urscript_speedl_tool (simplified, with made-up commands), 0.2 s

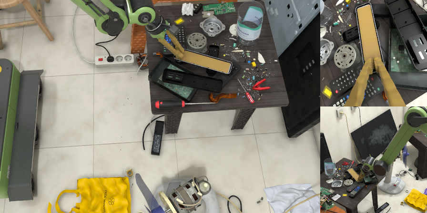R 83 1078 705, 51 86 -6, -31 12 -94, 0. Camera 1544, 1 91 41, 100 -1 0

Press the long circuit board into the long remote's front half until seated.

speedl(in_tool([0.015, -0.003, -0.018, 0.00, 0.00, 0.00]), a=5)
rq_move(254)
